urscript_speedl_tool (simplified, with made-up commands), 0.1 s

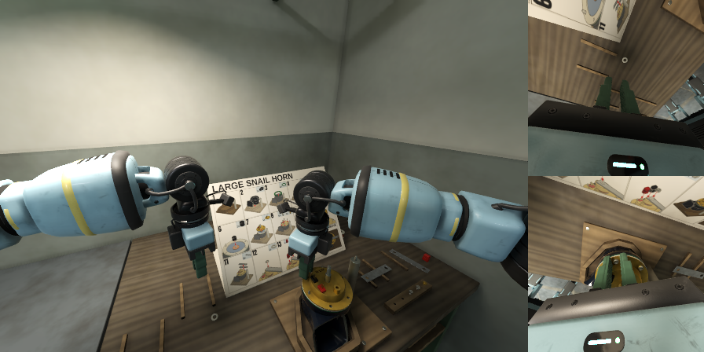R 101 365 346, 0 100 0, 60 0 80, 16. L -141 327 317, 0 100 0, 56 0 -83, 16. Base. Camera 468, 0 34 94, 100 0 0

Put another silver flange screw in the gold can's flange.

right: speedl(in_tool([-0.009, 0.013, -0.100, 0.01, 0.00, 0.04]), a=5)
right: rq_move(202)
left: speedl(in_tool([0.000, 0.000, 0.000, 0.00, 0.00, 0.00]), a=5)
left: rq_move(217)
set_base([0.000, 0.000, 0.00])
